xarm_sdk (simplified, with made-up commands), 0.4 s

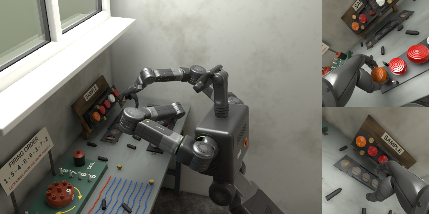R 620 -121 164, 0 0 -100, 97 25 0, 73, tips 15 3 124, 24 90 126, 6 91 125, -10 40 66, -22 39 60. L 395 -37 77, 0 0 -100, -97 -22 0, 44, tips 15 -17 124, 24 -76 125, 6 -76 125, -10 -43 56, -22 -42 51. Base. Camera -294 1261 1132, 39 -77 -51, -88 -47 2
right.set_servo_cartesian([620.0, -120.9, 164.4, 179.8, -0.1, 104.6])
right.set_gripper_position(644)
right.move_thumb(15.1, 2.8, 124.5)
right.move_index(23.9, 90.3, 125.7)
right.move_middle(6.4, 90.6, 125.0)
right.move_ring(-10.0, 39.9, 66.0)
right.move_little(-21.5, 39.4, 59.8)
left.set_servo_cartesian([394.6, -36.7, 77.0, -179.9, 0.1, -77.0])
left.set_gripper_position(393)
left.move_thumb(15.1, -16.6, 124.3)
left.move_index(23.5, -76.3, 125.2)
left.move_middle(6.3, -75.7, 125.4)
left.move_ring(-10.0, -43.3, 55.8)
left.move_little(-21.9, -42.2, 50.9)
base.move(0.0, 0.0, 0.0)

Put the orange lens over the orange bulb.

right.set_servo_cartesian([620.0, -120.9, 164.2, 179.9, 0.0, 104.6])
right.set_gripper_position(643)
right.move_thumb(15.2, 2.8, 124.5)
right.move_index(23.8, 90.5, 125.7)
right.move_middle(6.4, 90.0, 125.2)
right.move_ring(-10.1, 40.1, 65.6)
right.move_little(-21.3, 39.4, 59.9)
left.set_servo_cartesian([394.0, -35.0, 77.0, -179.9, 0.1, -77.0])
left.set_gripper_position(264)
left.move_thumb(16.2, -31.5, 122.2)
left.move_index(22.9, -68.0, 124.2)
left.move_middle(6.3, -68.5, 123.1)
left.move_ring(-10.1, -43.6, 55.6)
left.move_little(-21.5, -42.2, 51.0)
base.move(-0.1, 0.1, 0.0)
